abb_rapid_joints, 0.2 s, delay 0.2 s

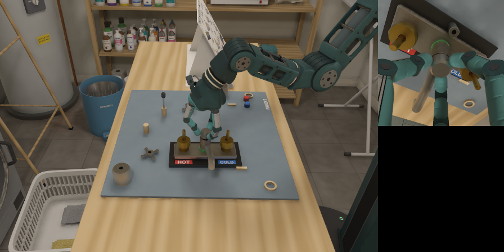R joints -33 29 87 -12 -78 -164, 524 259 102, 0 0 -100, -97 -25 1, 26, tips 0 -22 152, 19 11 152, -18 10 153. Torso joints 795. Base. Camera 390 1001 680, 19 -78 -60, -97 -25 1
MoveAbsJ [-32.7,29.3,87.0,-11.8,-78.3,-163.7], vmax, fine, tool0;
g_MoveTo 26.2;
Set_thumb [0.0,-21.9,152.3];
Set_index [18.6,10.8,152.2];
Set_middle [-18.0,10.4,152.6];
Set_torso [794.6];
Set_base [0.0,0.0,0.0];

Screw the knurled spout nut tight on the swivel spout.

MoveAbsJ [-37.6,36.0,74.3,-37.3,-93.6,-118.2], vmax, fine, tool0;
g_MoveTo 8.1;
Set_thumb [0.0,-9.7,146.7];
Set_index [4.4,2.6,144.9];
Set_middle [-3.4,2.1,144.2];
